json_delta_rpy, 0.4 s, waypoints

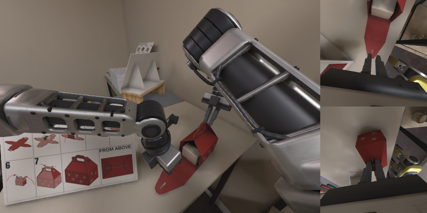R 399 -375 160, -14 37 -92, -94 -33 1, 12. L 311 -125 119, 8 -21 -97, -94 -33 0, 12. Base. Head -22 29. Camera 124 -34 447, 81 -33 -48, -38 -93 0

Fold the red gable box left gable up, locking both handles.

{"right": {"position": {"x": -0.1, "y": 0.4, "z": -0.1}}, "left": {"position": {"x": -15.1, "y": 45.7, "z": -58.4}, "rotation": {"roll": 10.6, "pitch": 3.8, "yaw": 0.4}}, "base": {"forward": -0.2, "left": 0.0, "turn_left": 0.0}}
